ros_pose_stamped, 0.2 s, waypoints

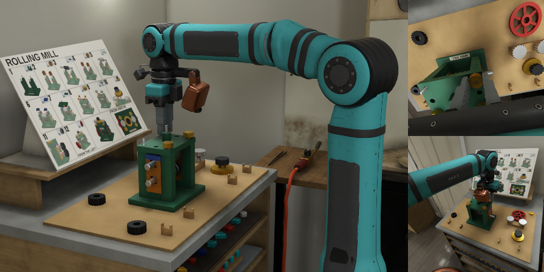R 559 -239 173, 0 0 -100, -10 -99 0, 25. Camera -54 1172 576, 33 -91 -27, -94 -34 0
pose: {position: {x: 0.5594, y: -0.2386, z: 0.1734}, orientation: {x: -0.999, y: 0.051, z: 0.001, w: 0.000}}
gripper: {position: 0.0248}

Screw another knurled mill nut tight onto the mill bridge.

pose: {position: {x: 0.5592, y: -0.2387, z: 0.1731}, orientation: {x: -0.999, y: 0.054, z: 0.001, w: 0.000}}
gripper: {position: 0.0344}
